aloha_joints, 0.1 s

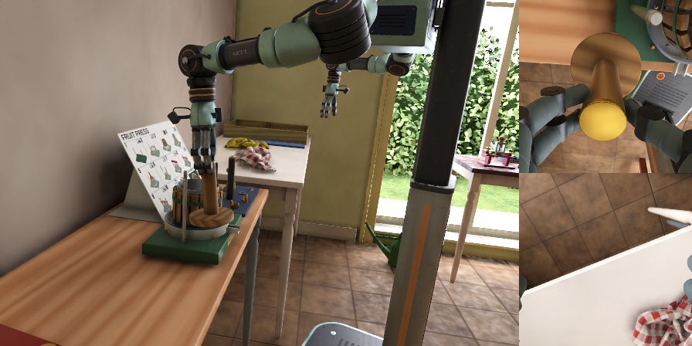R joints 6 57 77 56 -89 -101, 426 -590 1066, 0 0 -100, 0 100 0, 126, tips 0 -75 146, 12 74 147, -12 74 147. L joints -13 56 95 56 -89 114, 336 508 1012, -15 0 -99, 34 -94 -6, 24, tips 0 21 145, 12 -20 146, -12 -20 146. Torso joints 945. Base. Camera -168 1208 1228, 45 -86 -25, -87 -48 7
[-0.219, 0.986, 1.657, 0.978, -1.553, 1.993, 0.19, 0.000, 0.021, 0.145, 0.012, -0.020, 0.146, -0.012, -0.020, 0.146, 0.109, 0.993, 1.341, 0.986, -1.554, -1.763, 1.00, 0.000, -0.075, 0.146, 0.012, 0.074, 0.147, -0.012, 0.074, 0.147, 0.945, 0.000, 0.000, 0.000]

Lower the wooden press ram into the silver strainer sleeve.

[-0.209, 1.023, 1.793, 1.025, -1.633, 2.110, 0.08, 0.000, -0.002, 0.134, 0.012, -0.001, 0.139, -0.012, 0.000, 0.138, 0.109, 0.993, 1.340, 0.985, -1.554, -1.764, 1.00, 0.000, -0.075, 0.146, 0.012, 0.074, 0.147, -0.012, 0.074, 0.147, 0.945, 0.000, 0.000, 0.000]
